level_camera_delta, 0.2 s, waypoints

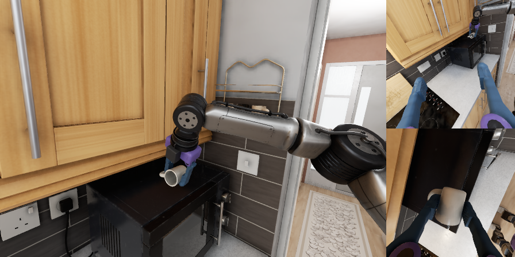R -37 229 473, -17 90 41, 77 38 -52, 45. L -199 118 -244, -12 19 97, 99 0 12, 100. Camera 332, 1 20 98, 100 -5 0

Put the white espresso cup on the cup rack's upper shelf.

R512481503503517507490 L500500500
